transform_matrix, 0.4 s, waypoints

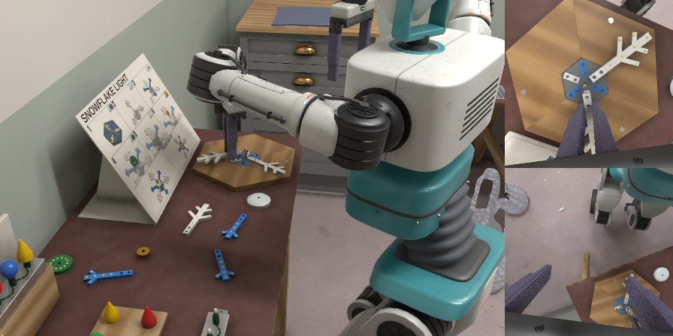R 317 -196 1072, 0 0 -100, 0 100 0, 128. L 531 13 850, -1 0 -100, -87 49 0, 13. Base. Camera -301 938 1529, 55 -67 -51, -77 -63 0
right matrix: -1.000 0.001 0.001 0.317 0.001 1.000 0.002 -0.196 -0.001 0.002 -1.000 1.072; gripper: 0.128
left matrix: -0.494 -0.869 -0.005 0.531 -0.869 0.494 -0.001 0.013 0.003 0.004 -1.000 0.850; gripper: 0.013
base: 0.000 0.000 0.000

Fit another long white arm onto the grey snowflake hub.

left matrix: -0.497 -0.868 -0.002 0.531 -0.868 0.497 -0.003 0.013 0.004 0.000 -1.000 0.846; gripper: 0.000
